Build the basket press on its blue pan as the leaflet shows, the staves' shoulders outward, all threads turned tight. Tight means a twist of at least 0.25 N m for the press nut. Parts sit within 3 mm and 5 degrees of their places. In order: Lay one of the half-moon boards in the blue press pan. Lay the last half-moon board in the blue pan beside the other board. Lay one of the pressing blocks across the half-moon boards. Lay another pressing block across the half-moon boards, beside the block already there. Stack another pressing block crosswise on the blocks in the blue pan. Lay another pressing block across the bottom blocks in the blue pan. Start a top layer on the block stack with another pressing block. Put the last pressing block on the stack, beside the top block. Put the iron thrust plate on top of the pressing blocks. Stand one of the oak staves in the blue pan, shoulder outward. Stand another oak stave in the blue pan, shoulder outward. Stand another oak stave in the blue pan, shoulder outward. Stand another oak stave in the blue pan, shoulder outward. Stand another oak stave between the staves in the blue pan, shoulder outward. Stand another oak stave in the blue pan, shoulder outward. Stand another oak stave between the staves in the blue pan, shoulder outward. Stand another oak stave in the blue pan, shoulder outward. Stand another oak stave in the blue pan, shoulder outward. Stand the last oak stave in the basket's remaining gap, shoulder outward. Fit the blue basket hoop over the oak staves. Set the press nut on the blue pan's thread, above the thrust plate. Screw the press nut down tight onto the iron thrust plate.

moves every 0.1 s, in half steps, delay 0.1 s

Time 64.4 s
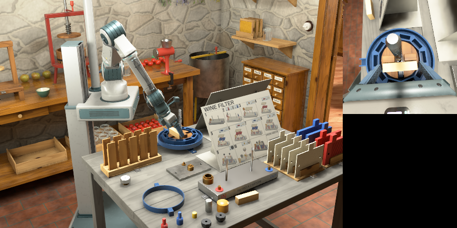C521 R502695702541588525554500416106e432569700

R507412520487456515500e543428591
R512420531483448517500e543442589
R519436543481444517504e543458579
R529452552479444517500
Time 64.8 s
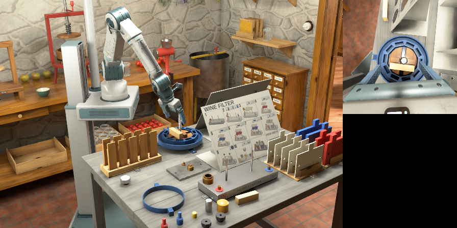C521 R503679706526593527573499432106e439555716

R538470562479444515500
R546486571477446511500
R551500579477446509500
R557510584478448507500
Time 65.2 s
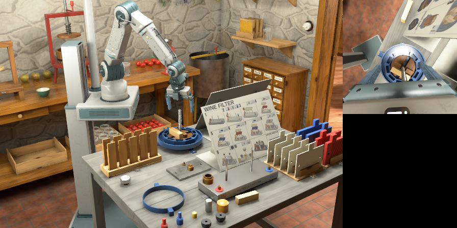C521 R510672718508598519593500464110e448551729

R559520586478450505500
R559526586478452501500
R559530586478452499500
R561532584478452497500
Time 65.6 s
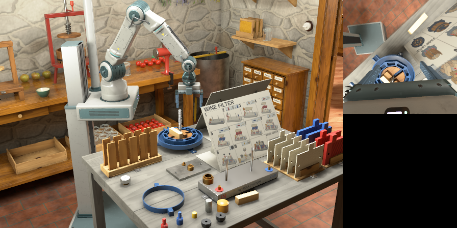C521 R522675735500600505600500499110e461552738

R561538582478452497500
R561542582480452495500
R560550578478450493500
R558556574479448489500
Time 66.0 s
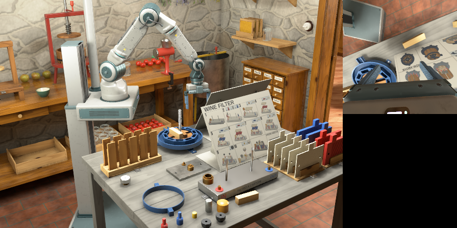C521 R534682752503599490595500532110e474557749

R546562561481452487500
R532560540485460489500
R517546519490472491500
R508524506496486496500
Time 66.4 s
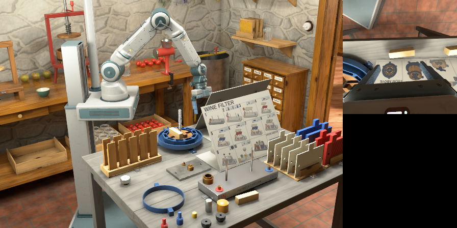C521 R543694764515597480579501561110e486564763

hold
hold
hold
hold
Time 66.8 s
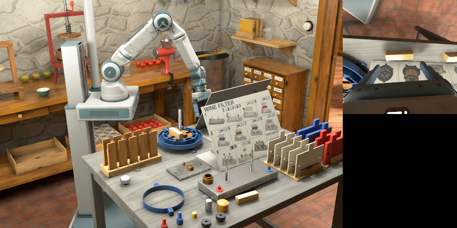C521 R544698765518596479575500566110e487566766

R498524500500506500500
R498546502500510500500
R498560504500508500500
R500554502
R500542500
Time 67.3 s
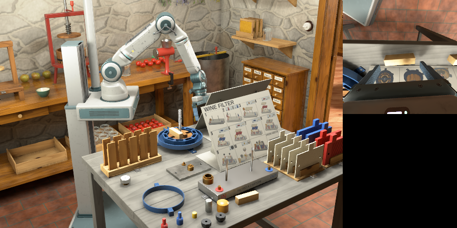C521 R544705765517596479578500562110e492571769

R500530500500500500460
R500514500500500500460
R500504500500500500460
R500500500500500498490
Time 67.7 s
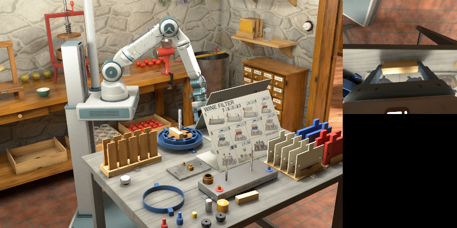C521 R544711765517596479578500562093e495575771

R500494500500502498490
R498468500500510500490
R498436496500520500500
R493406490500532500500
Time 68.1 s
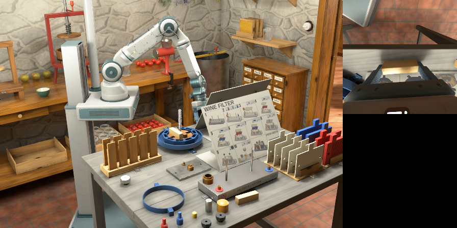C521 R544709765517596478580500560093e494574772

R489392483500542500500
R484388471500550502500
R478390459500554502500
R469400444500556500500
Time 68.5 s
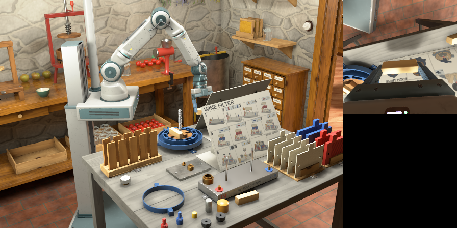C521 R542689762511596474593500537093e483562766

R462410434500558500500
R455428419500556502500
R451444409500554502500
R448464399500550500500
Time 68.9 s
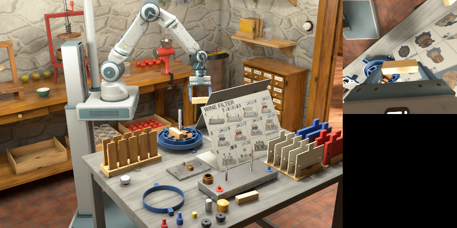C521 R535671749500596473600500499093e471553762

R446476397500548500500
R444494397500550500500
R446508399500554502500
R448534405500558502500
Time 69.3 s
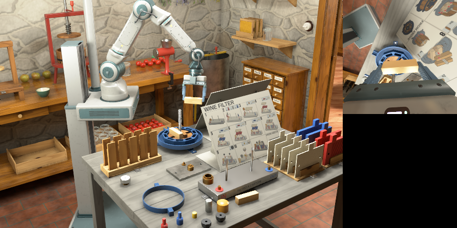C521 R524666729491596475594500465093e465550756

R455556415498562500500
R466584438498562500500
R476596459500556500500
R485594479500542500500
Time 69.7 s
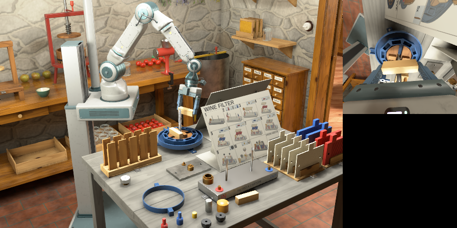C521 R515676712481596480571500430093e471555748

R495574490500528500500
R498544500498514500500
hold
hold
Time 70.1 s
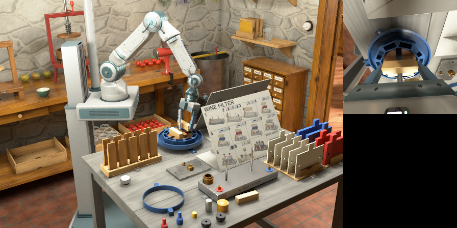C521 R513692709476596485554500416093e480564743

hold
hold
R498508500
R496518500502500498500
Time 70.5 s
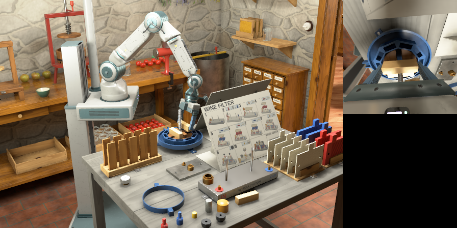C521 R513692709477596485554500416093e480564743

R494524500
R496522500
R496518500
R498516498
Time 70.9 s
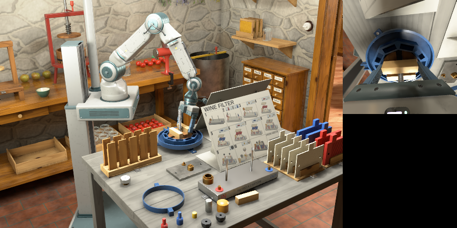C521 R512696709477596486554500416093e482566742

R498512498
R498508498
R500504500
R500504500
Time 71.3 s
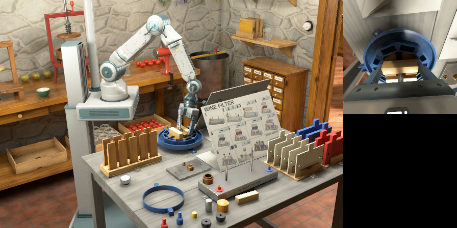C521 R512698709477596486554500416093e483568741

hold
hold
R500504500498500500513
hold
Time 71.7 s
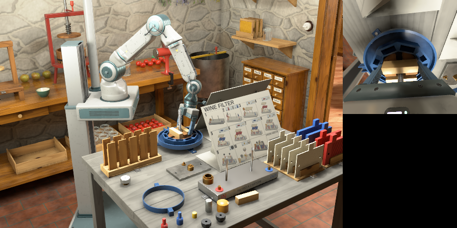C521 R512698709477596486554501416094e483568741

hold
R500498500
R500484500
R500460500
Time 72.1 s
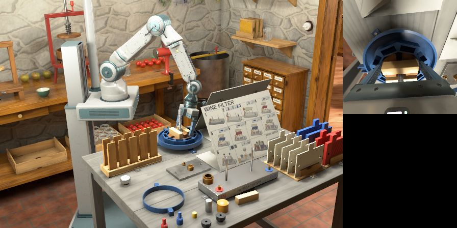C521 R512699709477596485554500416106e484568742

R502434504500516498500
R503418512500544498500
R513416521502564498500
R524426531502574500500
